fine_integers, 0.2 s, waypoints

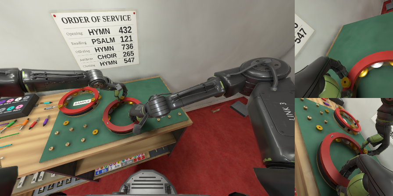R 376 53 57, 4 0 -100, 59 81 2, 21, tips 15 29 123, 23 65 125, 6 64 125, -10 43 56, -22 42 51. L 539 163 73, -2 0 -100, -90 43 2, 33, tips 14 -23 124, 24 -71 125, 7 -71 125, -10 -40 65, -22 -39 59. Base. Head 0 46. Camera 103 1 515, 70 0 -72, 0 -100 0
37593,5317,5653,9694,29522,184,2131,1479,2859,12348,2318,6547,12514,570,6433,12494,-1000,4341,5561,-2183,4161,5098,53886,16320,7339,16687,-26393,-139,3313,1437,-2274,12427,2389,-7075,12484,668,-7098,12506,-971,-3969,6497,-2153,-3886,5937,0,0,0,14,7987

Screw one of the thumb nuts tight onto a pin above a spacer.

37583,5310,5669,9665,29532,177,649,1435,4646,11762,2252,5730,12293,588,5501,12071,-1013,4370,5538,-2128,4116,5133,54006,16322,7414,20793,-23353,-14,3298,1451,-2265,12429,2386,-6998,12481,666,-7105,12503,-974,-4036,6572,-2102,-3907,5950,-5,7,0,9,7987
